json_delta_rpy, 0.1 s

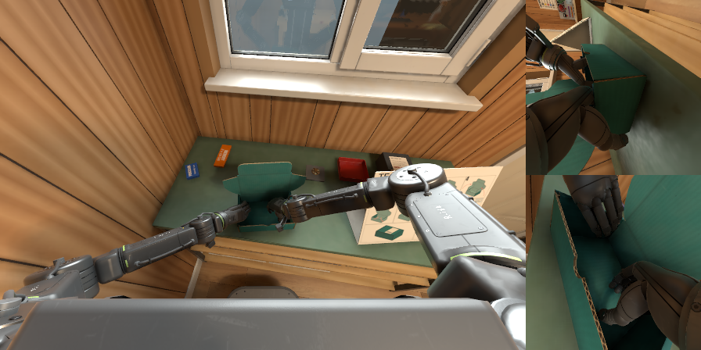R 431 -50 16, -5 -3 -100, 78 62 -6, 37, tips 12 14 104, 18 64 105, 3 64 105, -10 65 102, -23 67 92. L 443 101 39, 72 7 -69, -8 100 2, 39, tips 12 -13 104, 18 -65 106, 4 -65 105, -11 -66 102, -23 -67 91. Base. Head 0 54. Camera 124 1 720, 59 0 -81, 0 -100 0

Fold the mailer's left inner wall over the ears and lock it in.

{"right": {"grip": 0.47}, "left": {"position": {"x": -2.5, "y": -0.2, "z": 13.2}, "rotation": {"roll": 0.3, "pitch": 1.7, "yaw": 2.0}}}
